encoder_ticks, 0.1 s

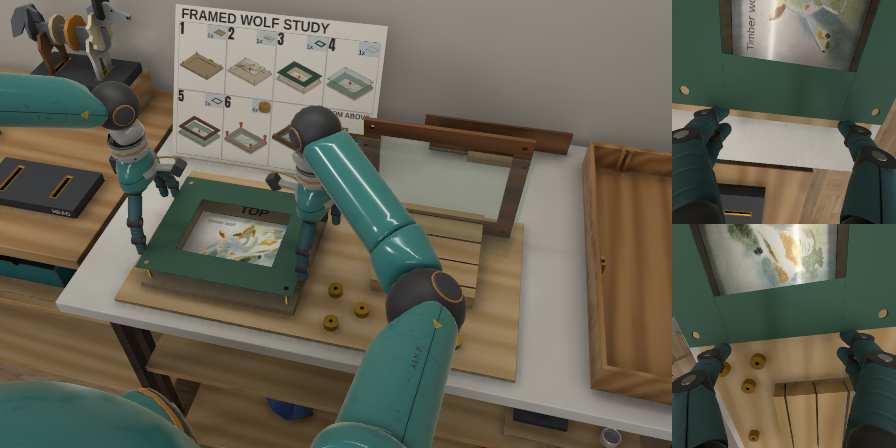R joints 87 27 -43 66 63 -104 51, 586 -62 867, -2 3 -100, 100 -5 -2, 120, tips 0 -69 146, 12 68 147, -12 68 147. L joints 119 57 -116 80 -62 61 -138, 577 231 865, 0 -4 -100, -99 -11 1, 120, tips 0 70 145, 12 -67 147, -12 -68 147. Torso joints 433. Base. Camera -58 -289 1636, 66 20 -73, 27 -96 -2
3041,2351,1554,2798,2769,868,2627,120,0,-69,146,12,68,147,-12,68,147,3408,2702,723,2961,1338,2742,477,120,0,70,145,12,-67,147,-12,-68,147,433,0,0,2048

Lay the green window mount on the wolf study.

3041,2346,1555,2801,2770,876,2633,119,0,-69,146,12,68,147,-12,68,147,3409,2696,727,2963,1343,2741,481,120,0,71,145,12,-65,148,-12,-68,147,433,0,0,2048
